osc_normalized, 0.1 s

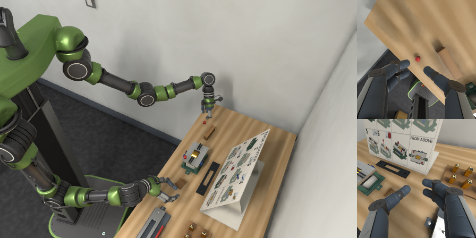R 600 -60 115, 78 24 -58, 29 -96 0, 24, tips 0 -21 146, 12 20 147, -12 20 147. L 651 487 88, -5 11 -99, 46 -88 -12, 28, tips 0 23 146, 12 -22 146, -12 -22 147. Base. Camera 744 -615 1229, -16 66 -74, 97 24 1

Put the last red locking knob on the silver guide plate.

[0.000, 0.000, 0.000, 0.000, 0.000, 0.000, 0.61, 0.000, 0.000, 0.000, 0.000, 0.000, 0.000, 0.000, 0.000, 0.000, -0.004, 0.001, -0.068, 0.000, 0.000, 0.000, 0.55, 0.000, 0.000, 0.000, 0.000, 0.000, 0.000, 0.000, 0.000, 0.000, 0.000, 0.000, 0.000]
